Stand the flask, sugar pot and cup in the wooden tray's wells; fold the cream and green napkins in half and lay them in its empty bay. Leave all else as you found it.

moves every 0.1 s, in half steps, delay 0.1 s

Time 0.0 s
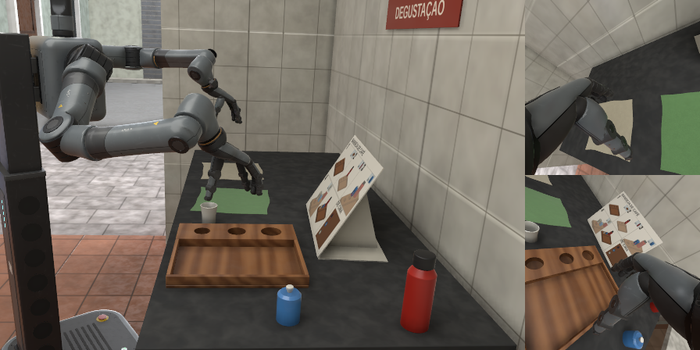C517 R483594516500600500580501561096t517487622i529606624m506607625r482607621e386567521 L465584696501600500420501439096t517513622i529394623m506393625r482393621e368531729

hold
R501498503
R509496514502498496500
R521492534504494493500e510502503
R533488558506490489500e515500501
R542484583509486487500e523500503
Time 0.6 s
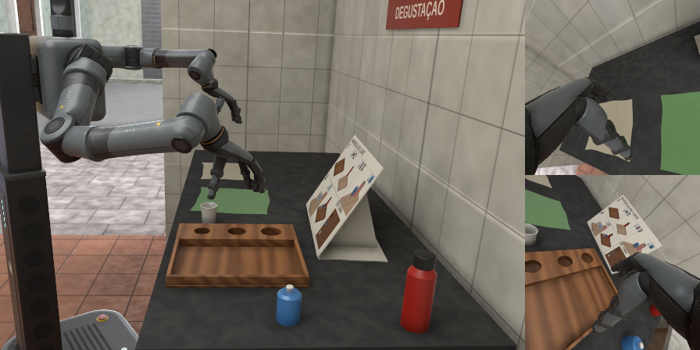C517 R486593521503600502578497563096t517487622i529606624m506607625r482607621e388567521 L465584696500600501420501439096t517513622i529394623m506393625r482393621e368531729

R550476607514482482500e529502506
R553468632517480480500e534502509
R547462651520478479500e538500509
R541454671526474477500e542500511
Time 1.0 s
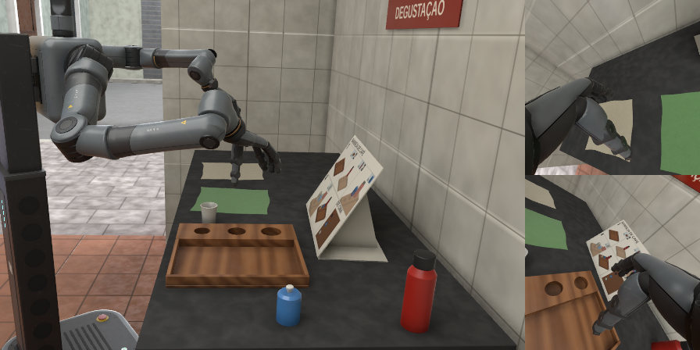C517 R497589542514598511569483571096t517487622i529606623m506607625r482607621e393567522 L465584696500600501420501439096t517513622i529394623m506393625r482393621e368531729

R529444689532474478500e547500513
R511438702536474483500e550498517
R491434710541474487500e552494518
R472432709544474494500e552492521
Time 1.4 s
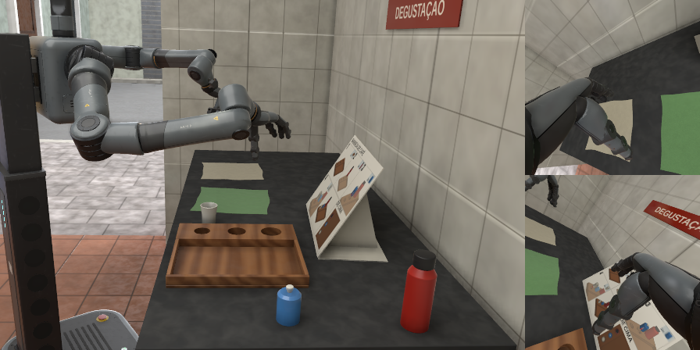C517 R505575588524589538548455575096t517487622i529606623m506607625r482607621e406566525 L465584696500600501420501439096t517513622i529394623m506393625r482393621e368531729

R453432701545476501500e554490522
R437438688545478510500e551488523
R425448673542482520500e550486522
R417458658537486528500e548480521
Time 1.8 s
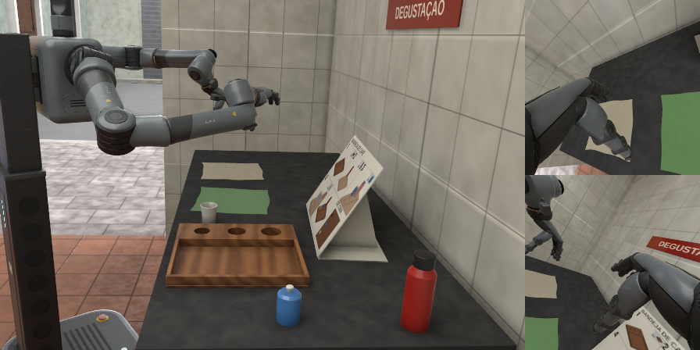C517 R496562627515575564537435567096t517487622i529606623m506607625r482607621e415563528 L465584696500600501420501439096t517513622i529394623m506393625r482393621e368531729

R415476636531492536500e545478521
R417496615521496542500e541476521
R420516596511502549500e537474520
R429538575503506551500e533470515
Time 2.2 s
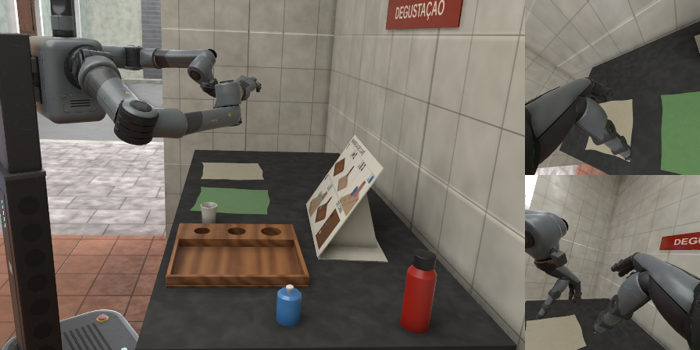C517 R479556658493560580550433555096t517487622i529606623m506607625r482607621e426557533 L465584696500600501420501439096t517513622i529394623m506393625r482393621e368531729

R452548556493514544500
R491550538479526523500
R522548518468532506500e538448522
R535558498460530499500e531448519
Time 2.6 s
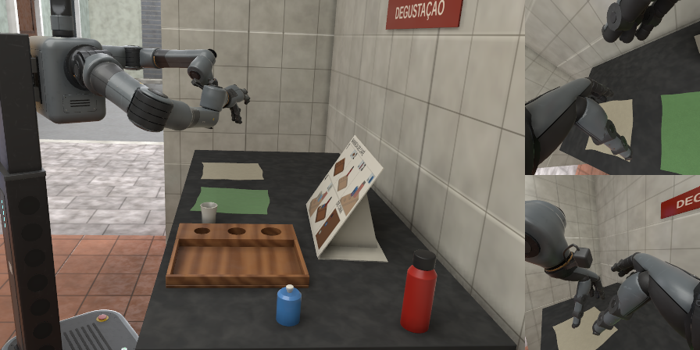C517 R470566672487561578574454549096t517487622i529606623m506607625r482607621e436546538 L465584696500600501420501439096t517513622i529394623m506393625r482393621e368531729

R533568477454528498500e524450515
R527570458449526498500e519448512
R521570443446524499500e515450510
R517564434445520501500e509454505
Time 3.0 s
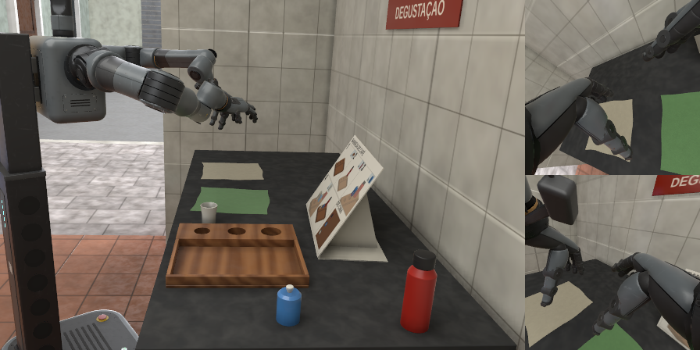C517 R477580667499582557583469546096t517487622i529606623m506607625r482607621e439538540 L465584696500600500420501439096t517513622i529394623m506393625r482393621e368531729

R511558427449518503500e507460504
R504546428453514503500e504462502
R500536432460510504500e500470504
R498528440464508504500e501480503
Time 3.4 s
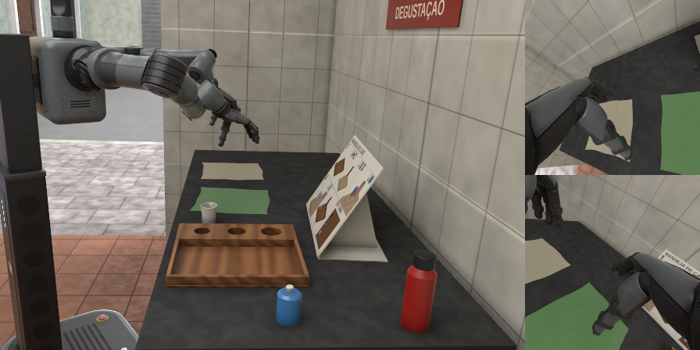C517 R479594649503598520590489542096t517487622i529606623m506607625r482607621e440528541 L465584696500600500420501439096t517513622i529394623m506393625r482393621e368531729

R497522449471508503500e501482503
R496514464480504503500e499488497
R498508478487502502500e500494500
hold
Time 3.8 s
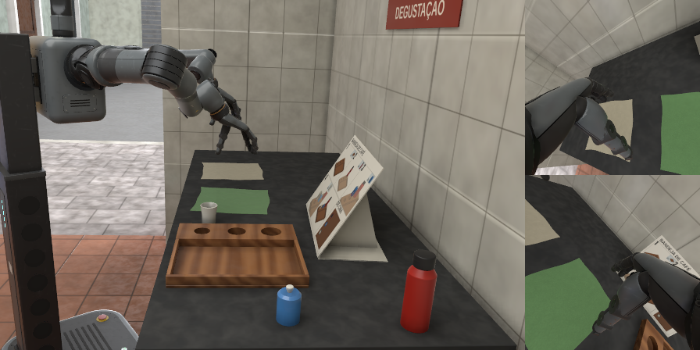C517 R478598638500600501592499539096t517487622i529606623m506607625r482607621e440525541 L465584696500600500420501439096t517513622i529394623m506393625r482393621e368531729

hold
hold
hold
L494502524t500496501i500504501m500504500r500505500
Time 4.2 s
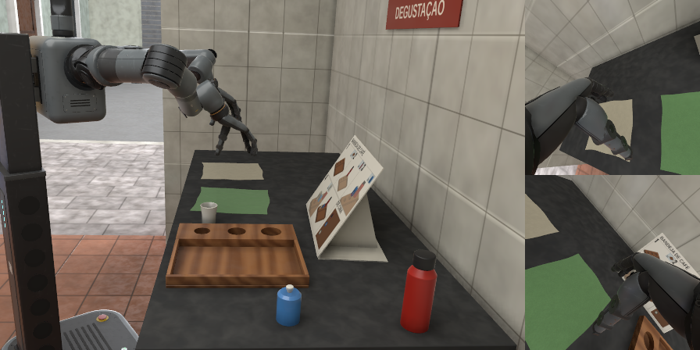C517 R478599638500600500592500538096t517487622i529606623m506607625r482607621e440525541 L465584696500600500420501439096t517513622i529394623m506393625r482393621e368531729

L489506551t500491502i499509501m500510500r501510500
L486510574500498500500t500490501i499511501m500512500r501512500
L483512588t500488501i499512500m500512500r501512500
L482512594500498500500t500488500i499512500m500512500r501512500
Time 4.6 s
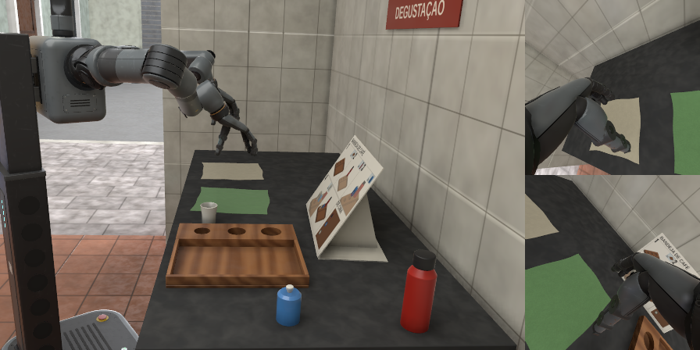C517 R478598638500600500592500538096t517487622i529606623m506607625r482607621e440525541 L463585708500600501421501439083t517503624i528405625m506404625r483404621e364531733

L484512591i499505500m500506500r501506500
L487510572t500492500i500504500r500505500
L492506554500498500500t500499500m500502500r500502500
L494502529t500498500m500501500r500503500
